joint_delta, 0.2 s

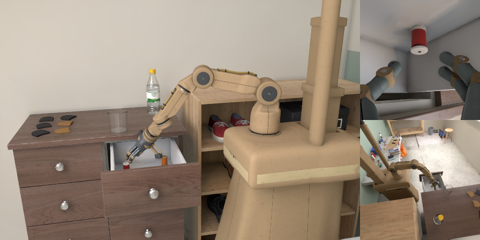R joints 13 69 76 -99 21 23, 527 -180 774, 47 -43 -77, 68 74 0, 42, tips 0 -28 122, 10 28 123, -10 28 123. Torso joints 412. Camera 591 1102 1324, -19 -94 -30, -98 20 -2

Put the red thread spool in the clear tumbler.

R505506492488497506499t500500501i500500500m500500500
